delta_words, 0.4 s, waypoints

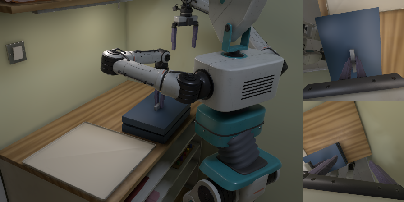R 189 377 1525, 0 100 0, 86 0 52, 128. L 53 616 1269, -2 100 3, -89 -3 46, 16. Base. Camera 1523, 1 42 91, 100 -2 0

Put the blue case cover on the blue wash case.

R right 0 L left 2 down 3 away 7 tipaway 0 close 8 B500500500
